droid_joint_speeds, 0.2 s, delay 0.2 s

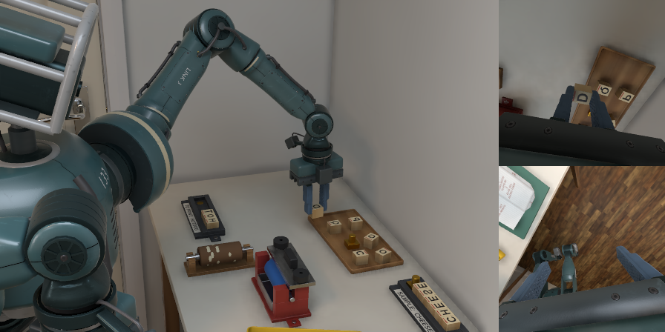R joints 151 58 -127 99 -59 103 -145, 396 -332 331, 0 0 -100, 0 -100 0, 110. L joints -5 126 -46 95 137 -45 110, 274 612 79, 2 1 -100, 65 76 2, 27. Torso joints 338. Base. Camera 744 -711 830, -39 82 -42, 90 43 0

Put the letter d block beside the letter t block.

[0.00, 0.00, 0.00, -0.01, 0.00, 0.00, 0.00, 0.00, 0.58, 0.35, -0.93, 0.51, -0.04, 0.30, -0.58, 0.81, -0.002, 0.000, 0.000, 0.00]
